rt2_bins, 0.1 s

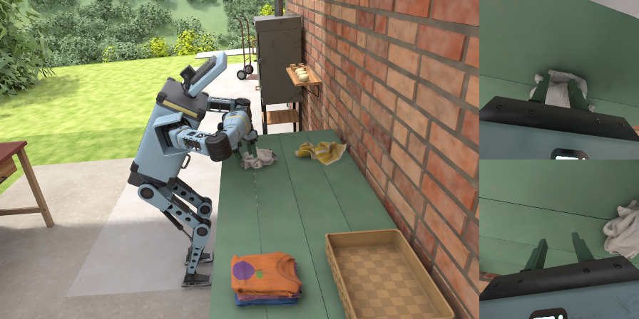R 426 -240 952, 15 -9 -98, -33 93 -13, 48. L 357 -25 821, 29 0 -96, 0 100 0, 35. Base. Camera 381 -1815 1717, -1 89 -45, 100 -3 -9

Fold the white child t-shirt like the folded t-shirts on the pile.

0 128 128 128 128 128 128 143 129 128 124 130 133 129 173 128 128 128
